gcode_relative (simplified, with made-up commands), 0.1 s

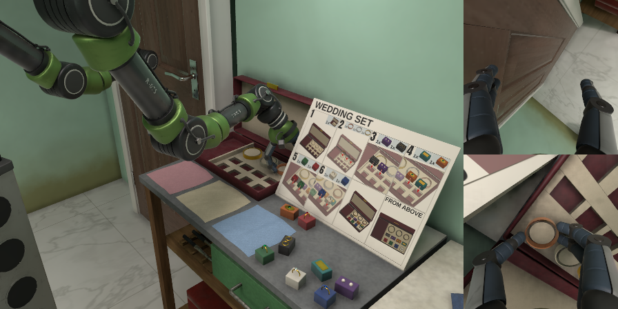R 650 -333 841, 3 -7 -100, -42 90 -7, 48, tips 0 -32 145, 12 33 146, -12 33 146. L 727 220 874, 48 0 -88, -88 0 -48, 126, tips 0 75 145, 12 -74 147, -12 -74 147. Camera -424 -798 1514, 75 46 -47, 51 -86 -4

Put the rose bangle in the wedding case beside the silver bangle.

T1 G91 G1 X-0.1 Y0.0 Z-0.8 A0.0 B0.0 C0.0 S33.2
